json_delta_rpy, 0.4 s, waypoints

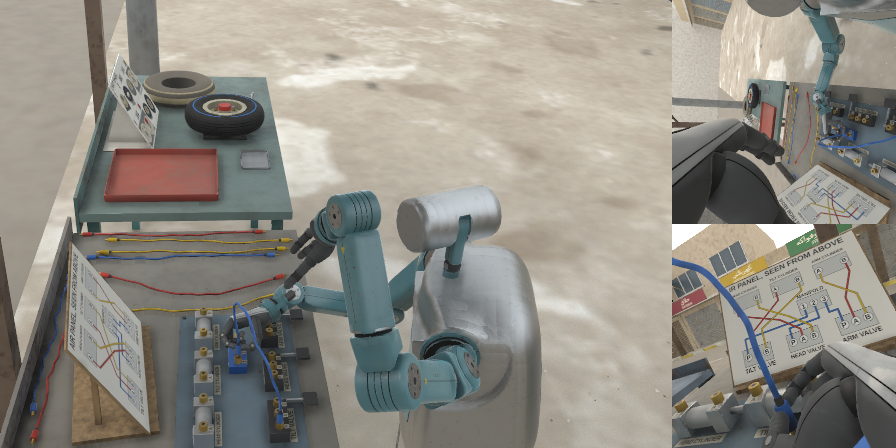R 568 -53 910, -3 92 -40, 99 9 13, 2, tips 18 35 106, 18 59 107, 6 45 62. L 388 277 1392, 58 5 -81, 0 100 6, 96, tips 15 12 123, 21 -106 124, 4 -106 125. Base. Camera 224 1452 2153, 7 -87 -49, -99 -12 7

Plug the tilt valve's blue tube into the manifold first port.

{"right": {"position": {"x": -0.4, "y": 0.6, "z": -5.4}, "rotation": {"roll": 0.1, "pitch": -0.2, "yaw": 0.0}, "grip": 0.00, "thumb": {"thumb_x": 0.5, "thumb_y": 6.4, "thumb_z": -3.0}, "index": {"index_x": 0.9, "index_y": -5.5, "index_z": -2.9}, "middle": {"middle_x": 0.0, "middle_y": -0.2, "middle_z": 0.7}}, "left": {"position": {"x": 0.0, "y": -0.1, "z": -0.2}}}
